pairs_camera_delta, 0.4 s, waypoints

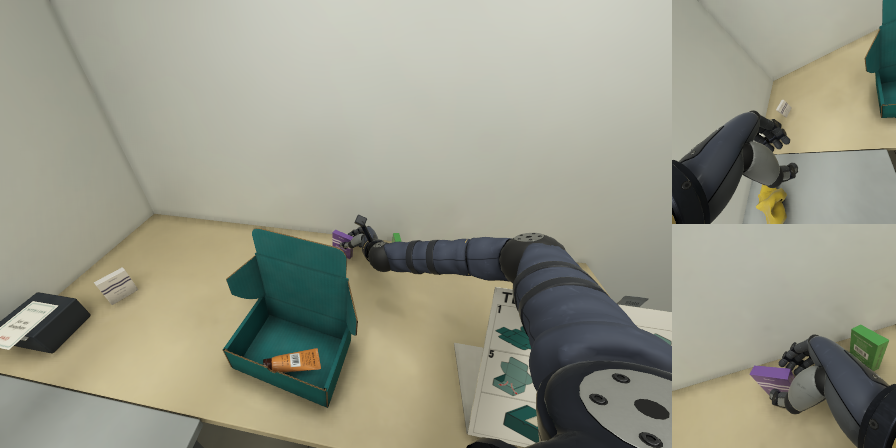R 38 51 893, -67 18 72, 57 -50 65, 37, tips 15 21 124, 21 73 125, 4 73 125, -12 73 122, -28 75 109. L -446 181 335, -1 76 65, 28 62 -73, 31, tips 15 -24 125, 21 -70 125, 4 -70 125, -13 -71 121, -27 -73 109. Base. Head -28 38. Camera 660, 0 -79 -61

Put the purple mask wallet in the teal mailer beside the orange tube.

R: position x=-5 y=+3 z=+8 rotation rx=+0.0 ry=+0.1 rz=+0.0 grip=-5 thumb thumb_x=+0 thumb_y=+1 thumb_z=+0 index index_x=+0 index_y=-2 index_z=+0 middle middle_x=+0 middle_y=-2 middle_z=+0 ring ring_x=+0 ring_y=-1 ring_z=+0 little little_x=+0 little_y=-2 little_z=+0 | L: position x=+0 y=+0 z=+0 thumb thumb_x=+0 thumb_y=+0 thumb_z=+0 index index_x=+0 index_y=+0 index_z=+0 middle middle_x=+0 middle_y=+1 middle_z=+0 little little_x=+0 little_y=+0 little_z=+0 | base forward=+0 left=+0 turn_left=+0.0 | head pan=+0.1 tilt=+0.1
